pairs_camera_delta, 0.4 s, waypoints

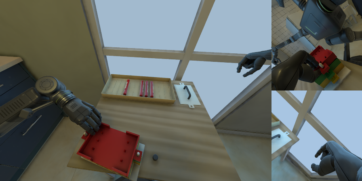R 563 -95 508, -2 72 70, -7 -69 72, 11, tips 15 28 125, 15 66 126, 6 44 74, -10 40 66, -21 39 60. L -171 158 382, 36 79 50, -76 -6 65, 0, tips 16 -40 123, 21 -55 125, 4 -52 124, -12 -49 121, -28 -51 109. Base. Head -3 35. Camera 1272, 1 -72 -70

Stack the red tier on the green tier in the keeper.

R: position x=+0 y=+0 z=+0 grip=-2 thumb thumb_x=+0 thumb_y=+0 thumb_z=+0 index index_x=+0 index_y=-1 index_z=+0 middle middle_x=+0 middle_y=-1 middle_z=+0 ring ring_x=+0 ring_y=+0 ring_z=+0 little little_x=+0 little_y=+0 little_z=+0 | L: position x=+0 y=+4 z=+3 rotation rx=+0.0 ry=+0.0 rz=+0.1 grip=+1 thumb thumb_x=+0 thumb_y=+1 thumb_z=+0 index index_x=+0 index_y=-2 index_z=+0 middle middle_x=+0 middle_y=-1 middle_z=+0 ring ring_x=+0 ring_y=-1 ring_z=+0 little little_x=+0 little_y=-2 little_z=+0 | base forward=+0 left=+0 turn_left=+0.0 | head pan=+0.1 tilt=-0.1
